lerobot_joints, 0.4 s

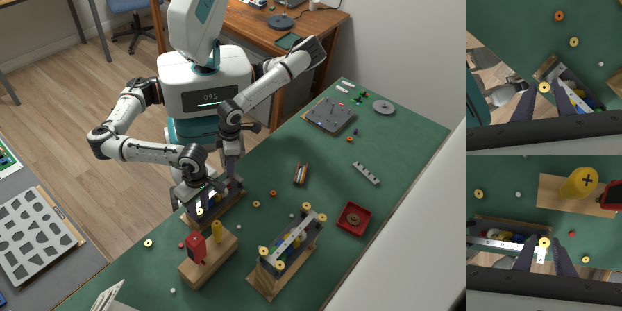R joints 101 24 -84 80 98 -102 -156, 510 -115 114, 0 0 -100, 55 -83 0, 35. L joints 138 11 -118 105 -45 68 158, 361 18 113, 0 0 -100, 100 -9 0, 35. Torso joints 223. Base. Camera 1070 -160 1029, -63 17 -76, 24 97 2
{"right_j1.pos": 101.2, "right_j2.pos": 24.1, "right_j3.pos": -83.9, "right_j4.pos": 80.0, "right_j5.pos": 98.3, "right_j6.pos": -102.4, "right_j7.pos": -156.4, "right_grip.pos": 27, "left_j1.pos": 137.9, "left_j2.pos": 11.5, "left_j3.pos": -117.8, "left_j4.pos": 105.3, "left_j5.pos": -45.4, "left_j6.pos": 68.3, "left_j7.pos": 157.8, "left_grip.pos": 28, "t1.pos": 222.9, "forward.pos": 0.0, "left.pos": 0.0, "turn_left.pos": 0.0}

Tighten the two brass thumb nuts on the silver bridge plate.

{"right_j1.pos": 101.2, "right_j2.pos": 24.2, "right_j3.pos": -83.9, "right_j4.pos": 80.0, "right_j5.pos": 98.3, "right_j6.pos": -102.4, "right_j7.pos": -154.8, "right_grip.pos": 0, "left_j1.pos": 137.6, "left_j2.pos": 11.5, "left_j3.pos": -117.5, "left_j4.pos": 105.2, "left_j5.pos": -45.7, "left_j6.pos": 68.5, "left_j7.pos": 156.7, "left_grip.pos": 0, "t1.pos": 222.9, "forward.pos": 0.0, "left.pos": 0.0, "turn_left.pos": 0.0}
